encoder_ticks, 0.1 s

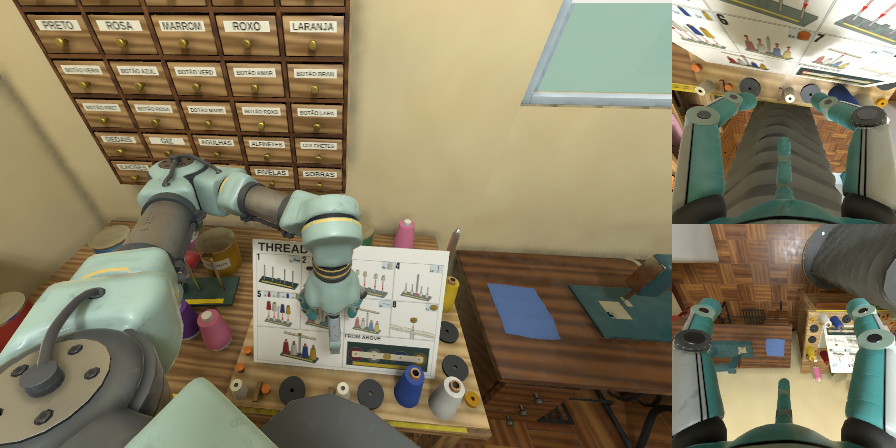R joints 155 56 -114 102 -110 150 76, 337 -338 1405, 0 0 -100, 0 100 0, 142, tips 0 -82 147, 71 41 147, -71 41 147. L joints 80 53 -84 141 -131 113 28, 323 212 1051, -2 -2 -100, 93 -37 -1, 70, tips 0 43 147, 37 -22 147, -37 -21 146. Torso joints 489. Base. Camera 96 48 1534, 63 43 -65, 57 -82 0
3810,2684,752,3210,792,3750,2910,142,0,-82,147,71,41,147,-71,41,147,2955,2655,1098,3649,554,3335,2366,70,0,43,147,37,-22,147,-37,-21,146,489,0,0,2048

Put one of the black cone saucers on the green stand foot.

3811,2686,752,3211,792,3750,2911,142,0,-82,147,71,41,147,-71,41,147,2944,2489,1079,3632,502,3370,2472,70,0,42,147,37,-21,147,-37,-21,146,489,0,0,2048
